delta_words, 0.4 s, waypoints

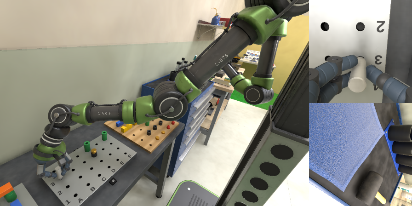R 383 345 1097, -33 67 67, -29 -74 60, 126, tips 0 -75 146, 12 74 147, -12 74 147. L -300 523 361, 2 100 2, -64 3 -77, 8, tips 0 14 144, 12 -12 147, -12 -11 146. Base. Camera 1439, 5 47 88, 99 -11 0

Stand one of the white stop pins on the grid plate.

R away 1t500500500i500500500m500500500 L down 12 tipaway 0 close 8t500493497i500507497m500506498 B500500500
